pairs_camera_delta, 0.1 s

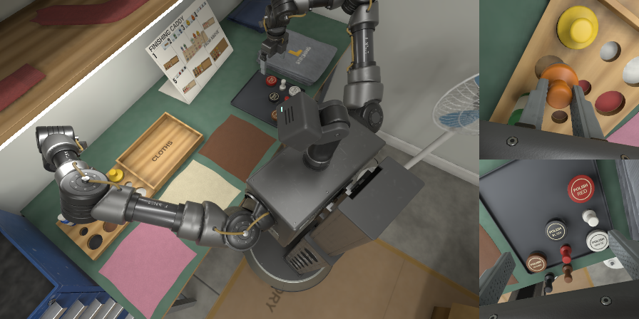R 139 -402 1055, 4 46 89, 69 -66 30, 110. L -536 85 941, 5 45 89, 95 24 -18, 27. Base. Camera 958, -4 -45 -89

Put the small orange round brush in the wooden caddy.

R: position x=+0 y=+0 z=+0 | L: position x=-14 y=+2 z=+0 rotation rx=-0.1 ry=-0.8 rz=-0.9 grip=-6
